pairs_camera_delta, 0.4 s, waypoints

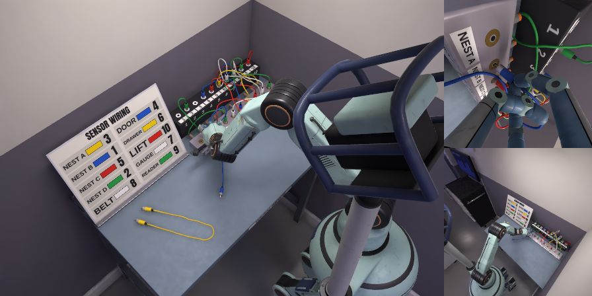R -49 -80 1506, -22 -36 91, -11 -92 -39, 13, tips 0 29 103, 7 -1 141, -8 -1 141. Base. Camera 1240, 0 -60 -80

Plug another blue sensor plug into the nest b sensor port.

position x=+0 y=+1 z=+2 grip=-1 thumb thumb_x=+0 thumb_y=+0 thumb_z=+0 index index_x=-14 index_y=+0 index_z=-8 middle middle_x=+14 middle_y=-1 middle_z=-8
